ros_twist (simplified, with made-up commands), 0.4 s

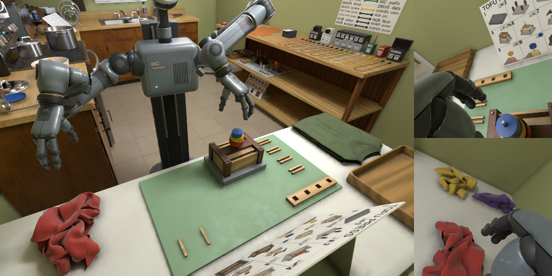R 558 -402 253, 0 0 -100, 94 -34 0, 96, tips 16 -12 122, 29 106 123, 6 107 124, -13 40 66. L 515 162 264, 2 0 -100, -76 -65 -1, 90, tips 17 7 124, 28 -99 125, 6 -100 124, -13 -40 67. Camera 1155 -154 672, -76 25 -60, 31 95 0

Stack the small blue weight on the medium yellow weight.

right_twist: {linear: {x: 0.000, y: 0.000, z: 0.000}, angular: {x: 0.00, y: 0.00, z: 0.00}}
right_gripper: {position: 0.096}
right_thumb: {thumb_x: 0.000, thumb_y: 0.000, thumb_z: 0.000}
right_index: {index_x: 0.000, index_y: 0.000, index_z: 0.000}
right_middle: {middle_x: 0.000, middle_y: 0.000, middle_z: 0.000}
right_ring: {ring_x: 0.000, ring_y: 0.000, ring_z: 0.000}
left_twist: {linear: {x: -0.086, y: -0.026, z: 0.045}, angular: {x: 0.00, y: 0.00, z: 0.00}}
left_gripper: {position: 0.090}
left_thumb: {thumb_x: 0.000, thumb_y: 0.000, thumb_z: 0.000}
left_index: {index_x: 0.000, index_y: 0.000, index_z: 0.000}
left_middle: {middle_x: 0.000, middle_y: 0.000, middle_z: 0.000}
left_ring: {ring_x: 0.000, ring_y: 0.000, ring_z: 0.000}
